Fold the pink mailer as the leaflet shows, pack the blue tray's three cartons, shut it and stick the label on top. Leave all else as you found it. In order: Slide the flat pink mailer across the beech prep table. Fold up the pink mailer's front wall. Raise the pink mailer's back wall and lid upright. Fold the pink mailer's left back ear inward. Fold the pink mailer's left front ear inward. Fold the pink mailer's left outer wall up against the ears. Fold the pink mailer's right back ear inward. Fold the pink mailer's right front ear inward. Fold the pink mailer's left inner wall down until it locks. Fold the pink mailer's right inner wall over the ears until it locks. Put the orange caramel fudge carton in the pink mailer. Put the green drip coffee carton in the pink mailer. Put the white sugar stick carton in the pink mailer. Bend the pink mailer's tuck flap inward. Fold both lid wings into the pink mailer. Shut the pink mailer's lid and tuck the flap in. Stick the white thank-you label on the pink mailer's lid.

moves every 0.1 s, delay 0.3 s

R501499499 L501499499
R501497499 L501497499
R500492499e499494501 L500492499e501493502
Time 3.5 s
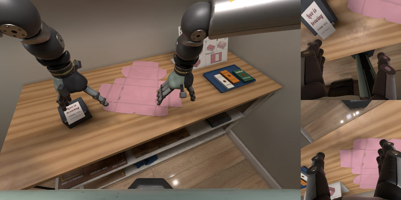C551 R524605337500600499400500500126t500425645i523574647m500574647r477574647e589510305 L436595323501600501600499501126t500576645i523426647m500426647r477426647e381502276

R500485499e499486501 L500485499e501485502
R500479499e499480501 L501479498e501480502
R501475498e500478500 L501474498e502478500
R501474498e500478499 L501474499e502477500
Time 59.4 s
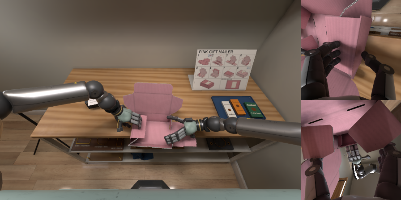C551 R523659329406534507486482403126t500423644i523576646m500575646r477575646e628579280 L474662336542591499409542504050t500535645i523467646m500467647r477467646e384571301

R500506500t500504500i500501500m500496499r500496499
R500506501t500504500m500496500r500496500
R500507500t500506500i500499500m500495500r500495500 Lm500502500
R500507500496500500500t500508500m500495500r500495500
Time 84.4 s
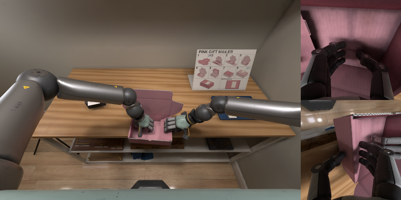C551 R525669332449586503414449506032t500477643i523526646m500526646r477526646e621573293 L491675338520597509402519510024t500521644i523480646m500480647r477480647e413568319

R499508501498500474500t500505499i500497500m500497500
R499506501499500478500t500506499i500496500m500496500r500496500
R501505500499500484500t500506499i500496500m500496500
R503504500500500491500t500507499i500496500m500496500r500496500 Lt500510504
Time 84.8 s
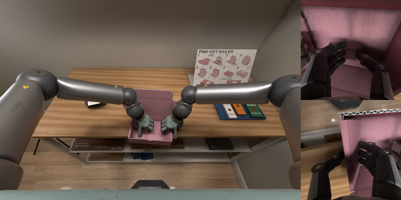C551 R524673331489599500401489507029t500478643i523525646m500525646r477525646e599568312 L491675338520597509402520510023t500520644i523480646m500480647r477480647e413568318

R505503500t500508498i500495499m500495499r500496500
R507503500500500500500t500509498i500494499r500495500
R507503500500500502500t500509497m500494499r500494499
R508503500500500503500t500509497i500493499m500493499
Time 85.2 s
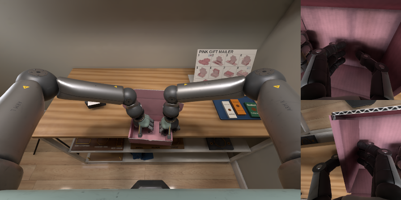C551 R525674331507600500401507507025t500480643i523523646m500522646r477522646e583568319 L492675338521597509402520510023t500520644i523480646m500480647r477480647e414568318

R507503499500500504500t500509497i500492498m500492498r500493498 Lt500511504
R508503499500501505500t500509497i500491498
R508502499500500505500t500509496m500491497r500492497
R508502499500500506500t500509496i500490497m500490497r500491497 Lt500512504
